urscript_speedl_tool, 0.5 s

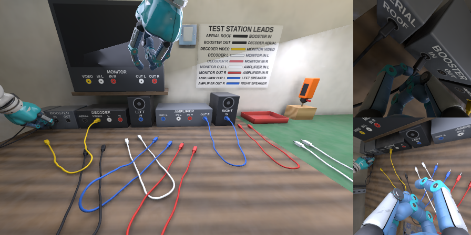R -71 -21 308, -45 75 48, 52 66 -55, 0, tips 0 17 97, 15 0 123, 0 -16 71, -15 0 123. L -548 201 458, -4 77 63, -3 -64 77, 0, tips 0 -16 97, 7 0 119, 0 16 71, -7 0 119. Base. Head 0 20. Camera 1063, 0 34 94, 100 0 0

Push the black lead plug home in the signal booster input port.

speedl(in_tool([-0.001, 0.000, -0.001, 0.00, 0.00, 0.00]), a=5) # right
rq_move(255) # right
set_thumb([0.000, 0.000, 0.000]) # right
set_index([0.000, 0.000, 0.000]) # right
set_middle([0.000, 0.000, 0.000]) # right
set_ring([0.000, 0.000, 0.000]) # right
speedl(in_tool([-0.005, 0.025, 0.017, 0.00, 0.00, 0.00]), a=5) # left
rq_move(255) # left
set_thumb([0.000, 0.000, 0.000]) # left
set_index([0.000, 0.000, 0.000]) # left
set_middle([0.000, 0.000, 0.000]) # left
set_ring([0.000, 0.000, 0.000]) # left
set_base([0.000, 0.000, 0.000])
set_head([0.00, 0.00])
